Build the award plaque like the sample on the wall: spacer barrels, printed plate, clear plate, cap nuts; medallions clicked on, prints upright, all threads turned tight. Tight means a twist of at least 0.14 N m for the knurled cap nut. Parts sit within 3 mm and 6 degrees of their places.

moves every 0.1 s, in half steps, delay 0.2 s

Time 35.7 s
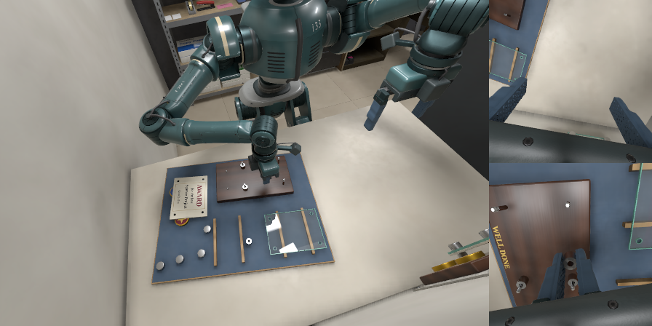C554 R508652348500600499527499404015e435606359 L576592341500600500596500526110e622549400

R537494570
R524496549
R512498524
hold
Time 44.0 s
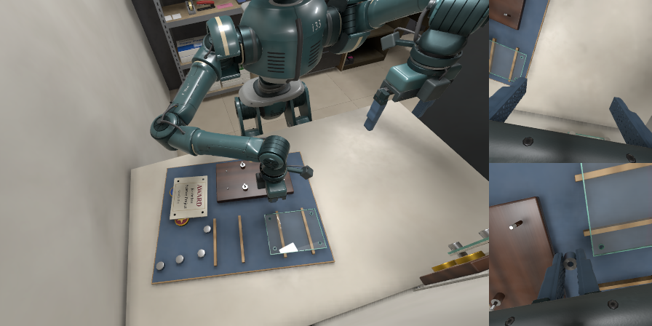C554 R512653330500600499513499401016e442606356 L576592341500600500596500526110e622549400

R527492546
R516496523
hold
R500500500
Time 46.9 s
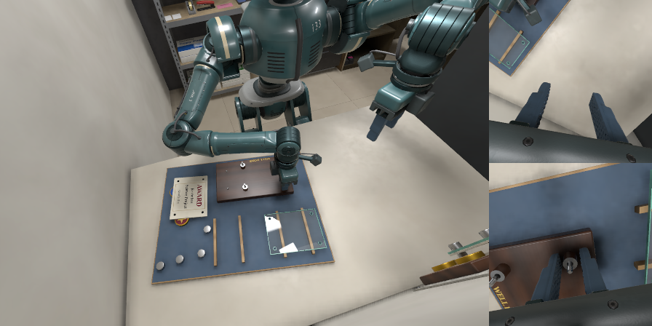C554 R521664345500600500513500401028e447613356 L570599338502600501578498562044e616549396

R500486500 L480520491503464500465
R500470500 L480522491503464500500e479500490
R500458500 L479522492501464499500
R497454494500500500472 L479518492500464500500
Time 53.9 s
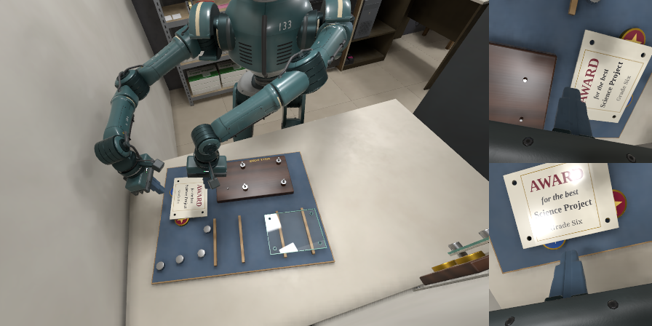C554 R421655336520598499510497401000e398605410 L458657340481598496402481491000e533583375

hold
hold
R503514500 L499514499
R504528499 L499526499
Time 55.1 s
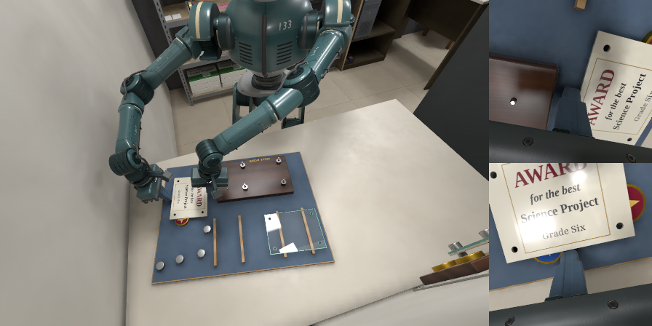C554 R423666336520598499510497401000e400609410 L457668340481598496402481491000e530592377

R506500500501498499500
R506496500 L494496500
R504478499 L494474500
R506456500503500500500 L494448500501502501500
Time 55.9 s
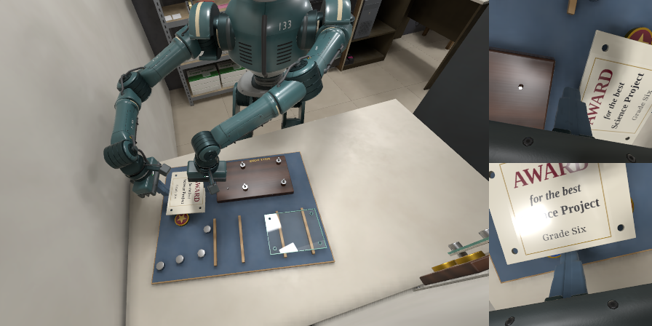C554 R424656337518598500506499400000e399606410 L458657339481598498402481494000e532587376

R561496535500536497500 L547492494501538501500
R563498537500536497500 L545496495500540503500
R564500535500538497500 L544500497500538503500
R564500535500538497500 L541500497501538501500
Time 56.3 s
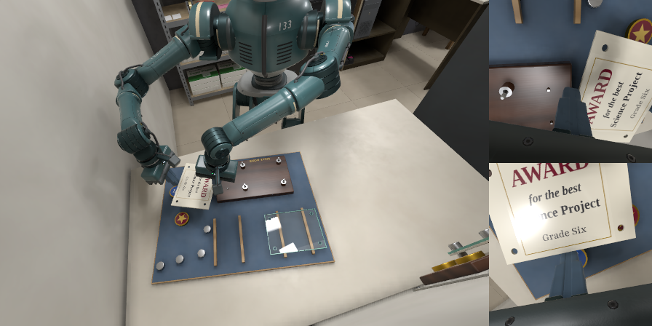C554 R436652344518598496479500402000e395605415 L469652337482598504404481521000e544582371

R566500534500536497500 L540500498501538501500
R569500534500536497500 L538498499501538501500
R571498534500538497500 L538498499501538501500
R570498533500538497500 L535500499501538501500
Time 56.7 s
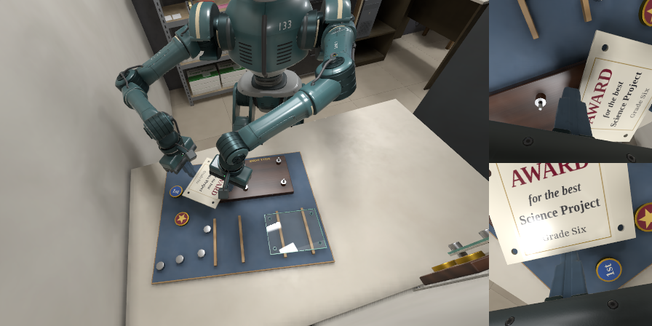C554 R447652351517598492456500410000e394607416 L477652336483598508412481544000e550582369

R570498530499536499500 L532500502501538501500
R573500530499538499500 L534500504501540501500
R573498527499538496500 L532500505503538503500
R574498526499538496500 L532500505503538503500
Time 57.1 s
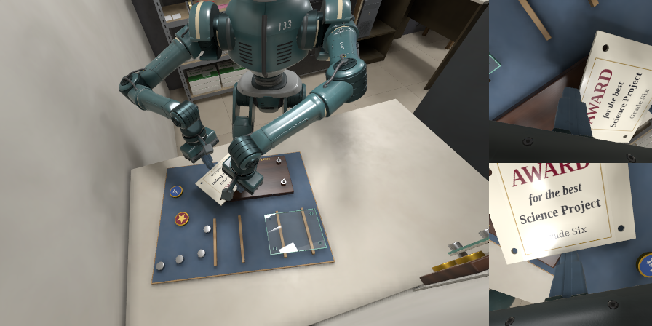C554 R462652358513598487432500427000e397609414 L486652335486598512428482567000e556583367

R576498524499538499500 L531500506501540501500
R574500523499536499500 L530500508501540501500
R574500523499536499500 L529500511501538501500
R576500521499538499500 L528500512501538501500
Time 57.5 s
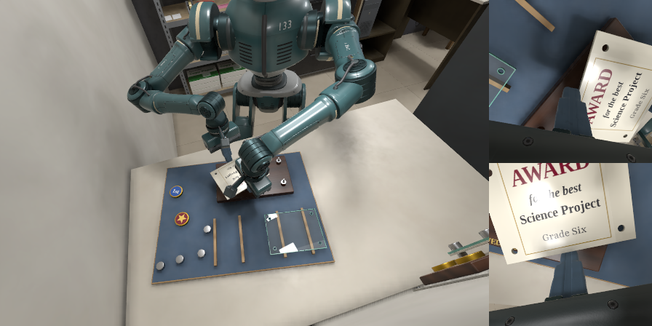C554 R479652365509598484413500452000e407614405 L495652335491598516453481586000e562583366

R576498519499538499500 L529498513503538500500
R573498516499538499500e567500460 L528500515503538500500
R565500513497534500500e560484462 L524502513503534500500
R551502507497526500500e546478470 L520504512503526500500
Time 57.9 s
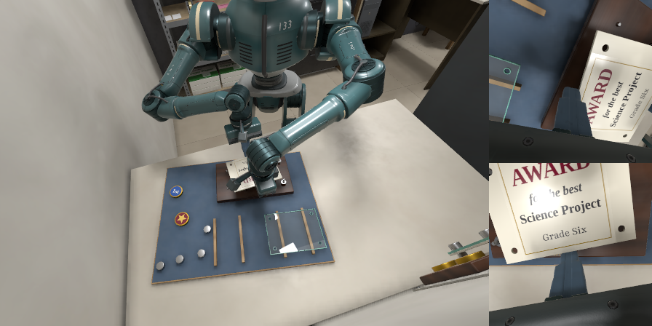C554 R493653369505598483403501474000e418617398 L501652336495598518475482595000e565583366

R530502502e526486484 L513502510503516500500
R510498499499506499500
hold
hold
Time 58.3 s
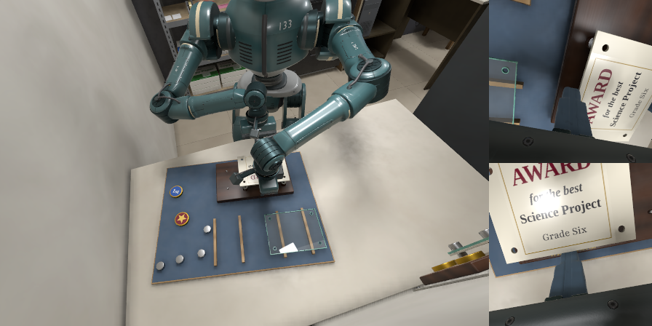C554 R502653371502598482401500489000e428614392 L505653337498598519491481598000e568583366

R499506496497500500500 L497506506501500501500
R497512494497498500500 L497512506501498501500
R497512494 L498514504
R499510496 L500512506
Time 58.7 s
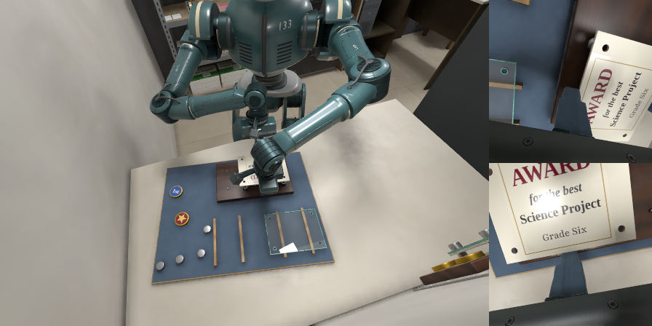C554 R502654372502598481401500490000e428614392 L504653337498598519491481598000e568583366

R499508496 L498508507
R500506494 L498508504
R500504494 L498508504
R500504494 L497506506
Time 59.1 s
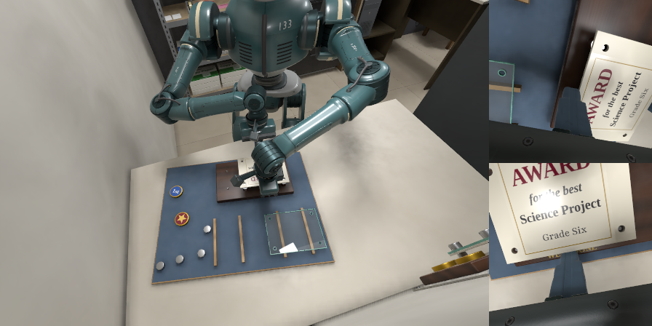C554 R502656372503598481401501489000e427615393 L505656337497598519490481598000e568584366

R499506496 L497506506
R499506496 L498506507
L500504506
hold
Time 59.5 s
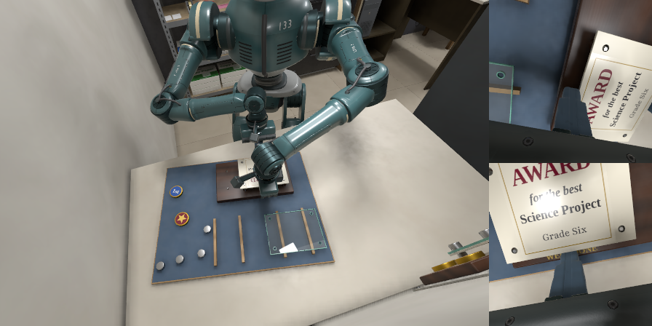C554 R502658372503598481401501489000e427616393 L504657337497598519490481598000e568586366

hold
R500506494 L498508504
R500512494 L498514504
R502512496 L497514506
R500508497 L497510506
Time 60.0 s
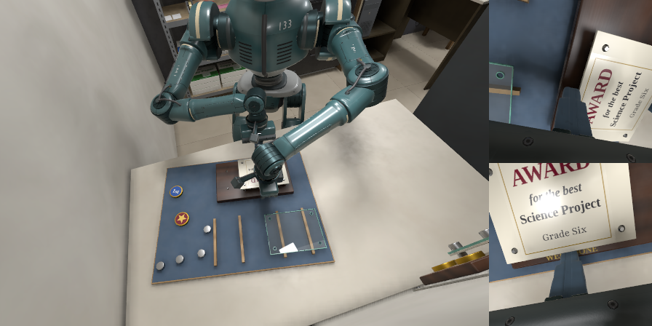C554 R502659371503598481401501489000e427616393 L505659337497598519490481598000e568586366

R499504499 L500504503
R499502501 L500502497
R498500507 L502502493
R498496513 L503496489
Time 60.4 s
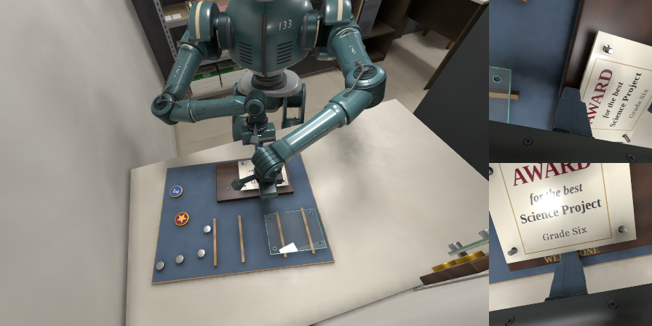C554 R502661372503598481401501489000e427617394 L504660337497598519490481598000e567587366

R498484510 L500484492
R500470503 L499472496
R500454500 L500456500
R500444500e503460483 L501446501
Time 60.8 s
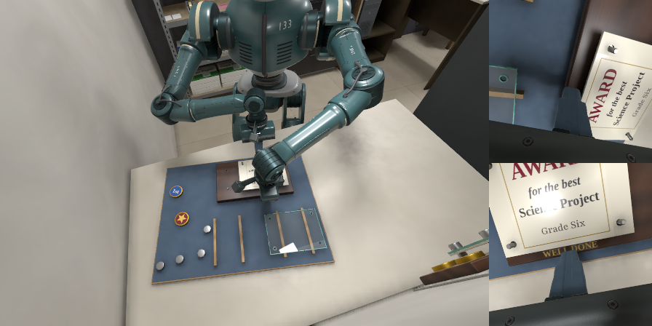C554 R502658374503598480401501489000e427616393 L505658335497598519490480598000e567586366

R500450500e499448482 L500452500e504468502
R500466500e497464489 L500468500
R500484500e503482494 L500484500
Re501496499
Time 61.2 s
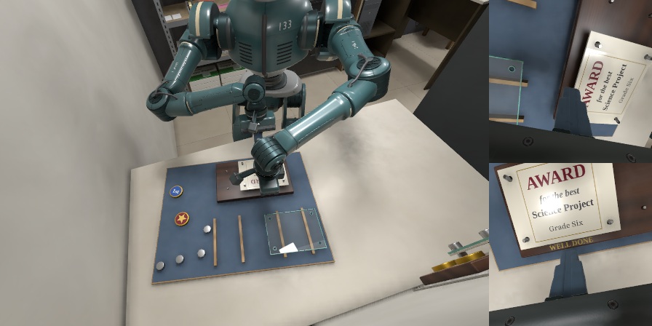C554 R502648374503598480401501489000e427609391 L505649335497598519490481598000e568581366

hold
hold
B500500501
B502501509
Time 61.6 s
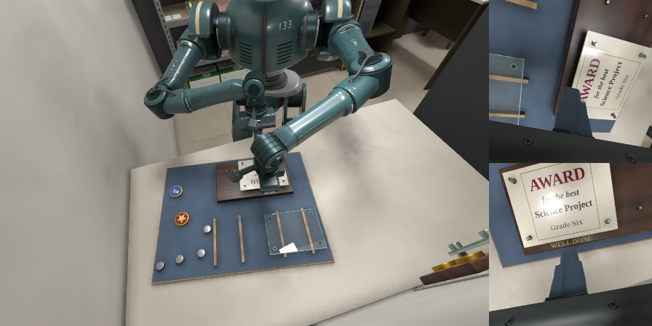C554 R502646374503598481401501489000e427607390 L505647335497598519490480598000e568580366

B505501523
B508502538
B510503551
B512504561
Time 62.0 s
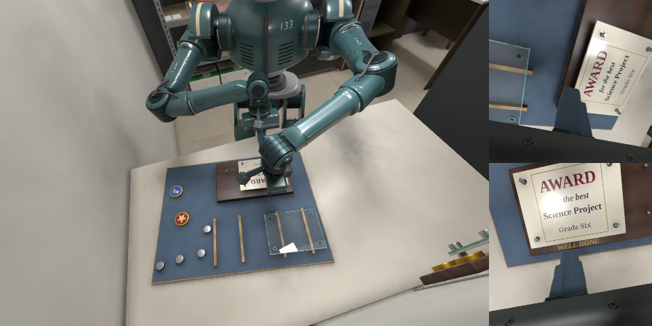C554 R508646371504598481401501483000e432607383 L513647333496598519484480597000e574580368

B513504567
B514504569
B513503566
B512503559
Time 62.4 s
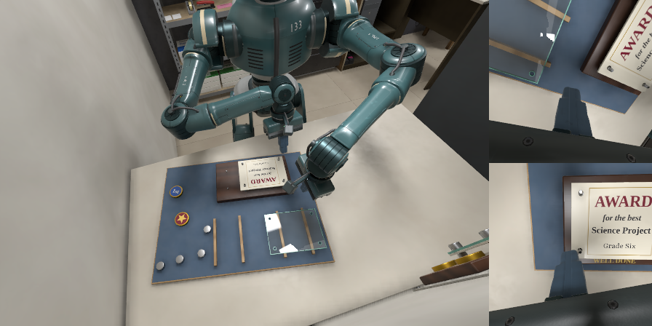C554 R525647366507598482406501466000e445607367 L537647330493598518467480592000e588580374

B509503547
B507502534
B504501520
hold
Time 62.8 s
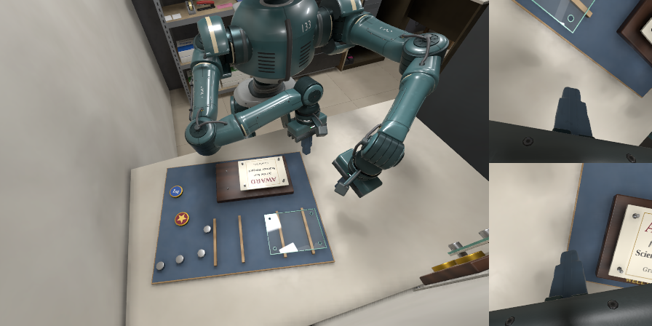C554 R543647364510598483413500450000e468607349 L562647331489598517451480585000e606580385

hold
hold
hold
hold
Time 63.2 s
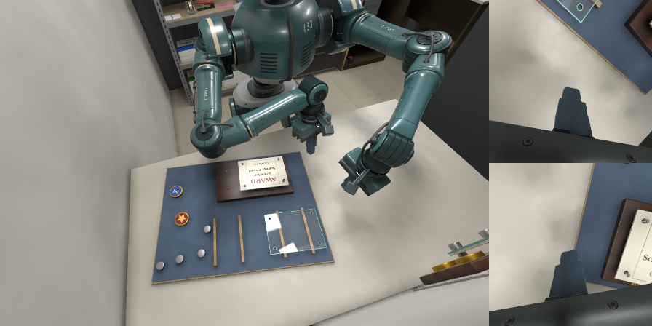C554 R544646364510598483414500449000e469607348 L563647331489598517451480585000e607580385

R489502483501504499500 L495504491494506500500
R474506464503506497500 L489508480492512500500
R459510443504510496500 L485512476489512500500
R451512428504514496500 L484512474487512501500
R447514421503514494500 L485514473486514500500
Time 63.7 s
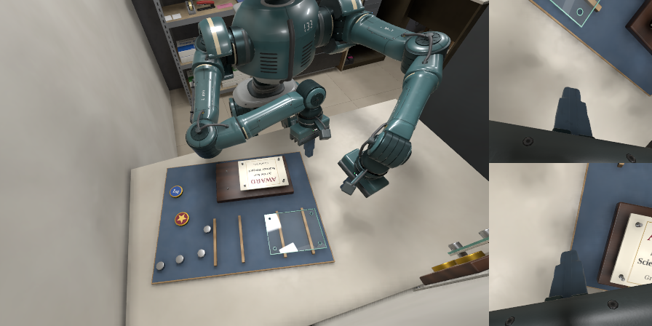C554 R540647359511598484413502452000e461607349 L561648328490599513455484588000e605581384

R445514420503514494500 L484514471486516500500
R444514418503516494500 L482514470486516503500
R445514420504516493500 L482512470486516503500
R445512420504516493500 L482512470484516501500
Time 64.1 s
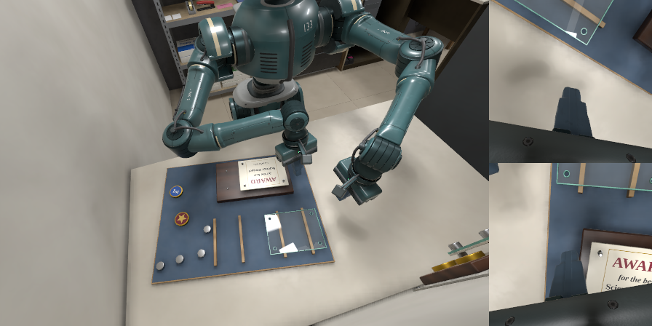C554 R530650344513598486408507461000e448608351 L558650323491599505464492593000e602582383

R444514418503516494500 L479514470486516503500
R445514420503514494500 L482514470486516503500
R447514418503514494500 L482512470484514504500
R447512421502516493500 L482512473486514505500
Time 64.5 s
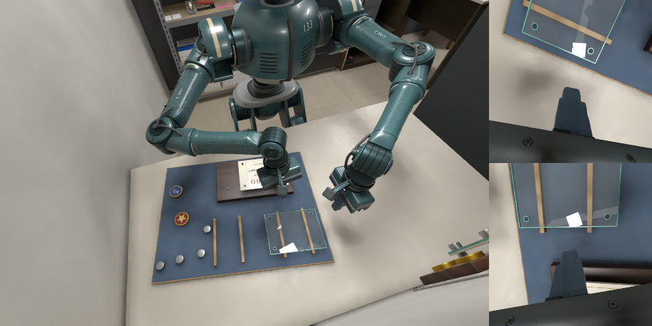C554 R517653326517598487405513472000e437608355 L554653316489599495476502597000e599585382

R449512427500514494500 L484512474489512505500
R459510440502512496500 L485510476490512504500
R471506456500508497500 L486508480490510504500
R485504478499504499500 L493504490
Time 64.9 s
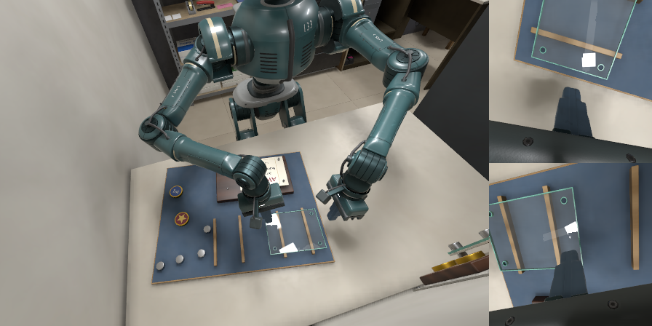C554 R504656307520597487403518485000e432608357 L549656309484598486487512598000e596589381

L499500496497502500500
hold
hold
R503512500 L499514501
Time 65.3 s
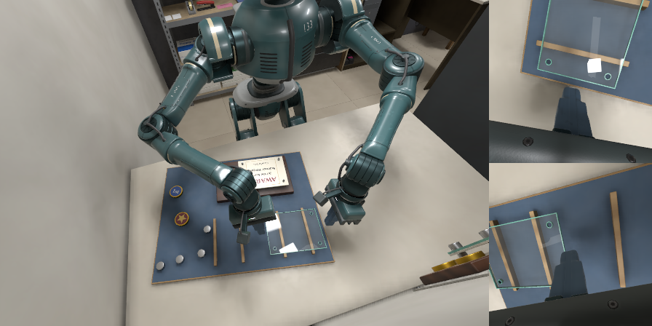C554 R501657303521597486403519487000e431608357 L548657307482597483490516598000e595589381

R503526500 L497526500
R503534500 L497534500
R503532500 L497532500
R503526500 L497526500
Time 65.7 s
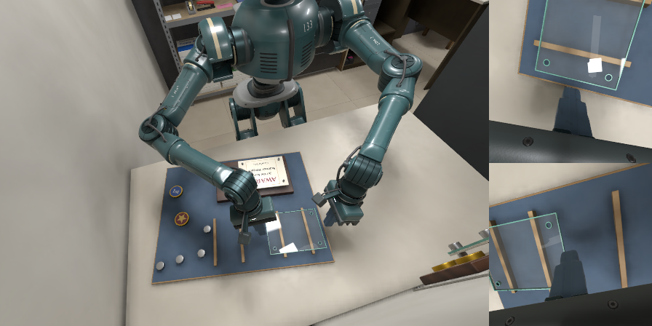C554 R502660303521597486403519487000e432609357 L548660307482597482491516598000e594591381

R501518501 L497518500
R504510502 L496510498
R507502502 L493502498
R508500500 L493500498
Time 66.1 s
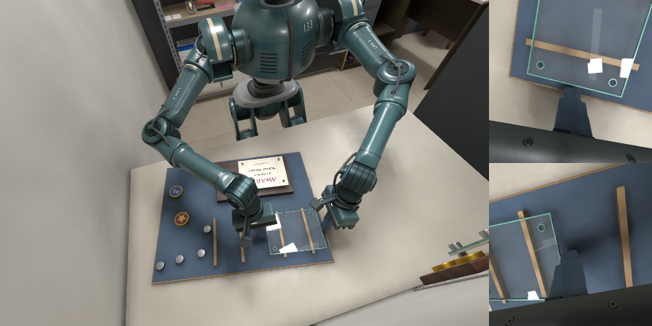C554 R502666303521597486403519487000e433611358 L547666307482597483491516598000e593595381

R506498500 L494500500
R506498500
R506496500 L494494500
R506478503 L494476500
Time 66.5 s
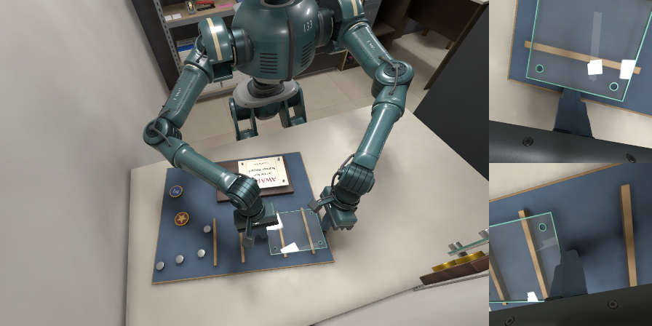C554 R503666303520597486403519488000e433611357 L546666307483597483490516598000e592595380

R504454504 L491454503
R500436514 L488438514
R494432528 L482434528
R480454558 L469454554
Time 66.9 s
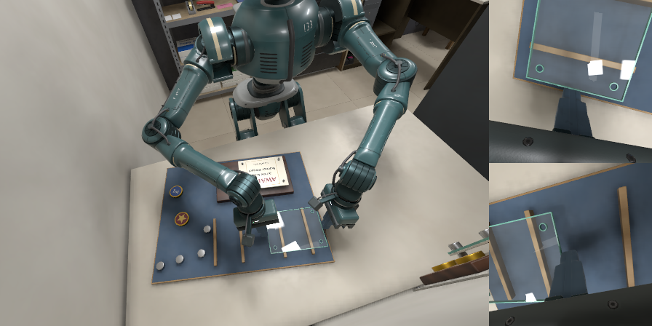C554 R503660303520597486402518488000e432608357 L546660308483597482490516598000e594590381

R468482583 L457482583
R464498595 L453498595e536468515
R462500597 L451500597e525470512
R464500595 L453500595e514472509
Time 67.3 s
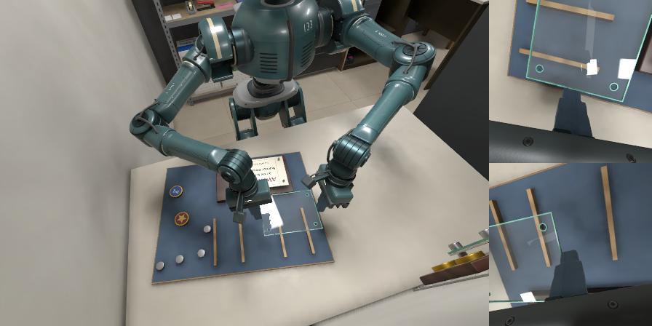C554 R498652314520597486402518488000e423606362 L541652319483597482490516598000e601583382

R462502597 L451500597
R464502598e439470558 L451500597
R465500594 L454500591
R474502574 L463502571
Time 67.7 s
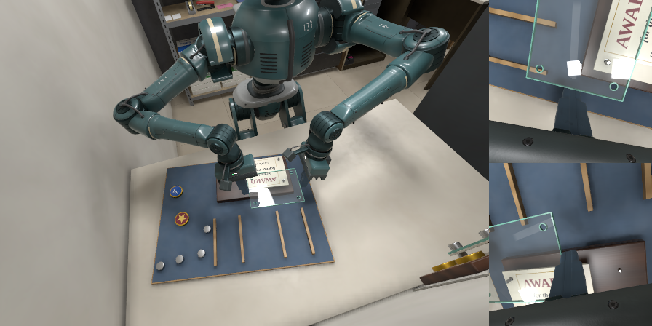C554 R488652338520597485402518488000e406601377 L531653342483597482490516598000e604576385

R482504553 L472502552
R494502528 L482502528
hold
hold
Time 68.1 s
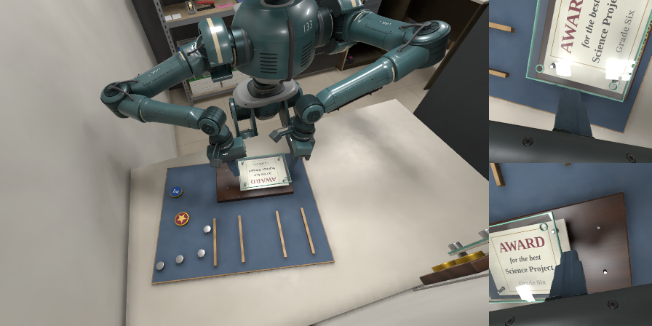C554 R482653351520597486402518488000e400596385 L525653356483597482490516598000e603574384

hold
R506504503501500499500 L494504500
R506510503 L494510500501502504500
R506512503 L494512500
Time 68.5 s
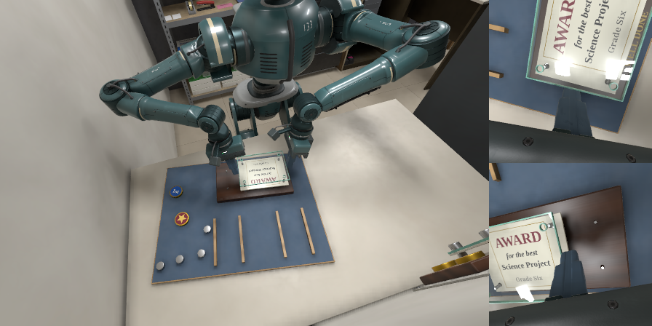C554 R482653352520597486402518488000e400596385 L525653356483597483491516598000e603574384

R506510503 L496510498
R504508502 L494508500
R504506502 L494506500
R504506502 L494506500
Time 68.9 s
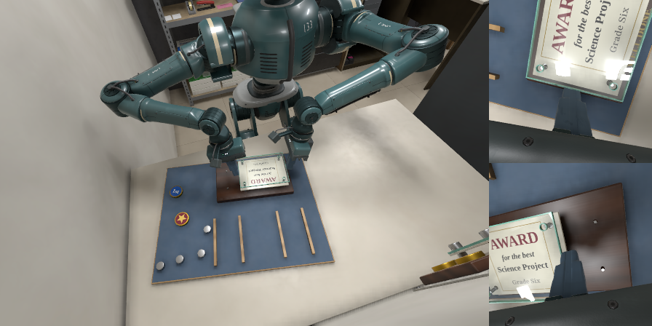C554 R482656352519597486402518488000e400597384 L525656356482597484491515598000e603576384

R504506502 L494506500
R506506500 L494506500
R506506500 L494504500
L494502500
